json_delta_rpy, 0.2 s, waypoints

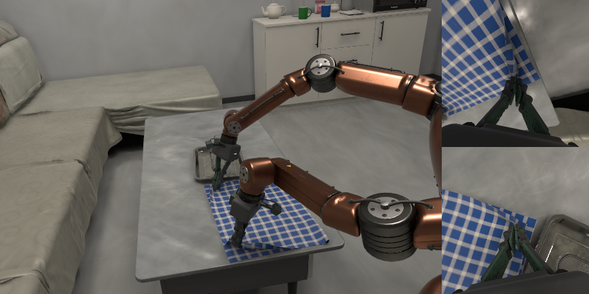R 808 -600 24, 33 9 -94, 57 -82 12, 2. L 797 -243 39, 20 -19 -96, 67 74 -1, 2. Camera 939 637 786, -12 -89 -43, -98 16 -7

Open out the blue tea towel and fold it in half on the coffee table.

{"right": {"position": {"x": -0.5, "y": 0.5, "z": 0.1}, "rotation": {"roll": 0.1, "pitch": 0.1, "yaw": 0.0}, "grip": 0.00}, "left": {"position": {"x": 0.3, "y": -0.5, "z": -1.4}, "rotation": {"roll": 0.1, "pitch": 0.1, "yaw": 0.1}, "grip": 0.00}}
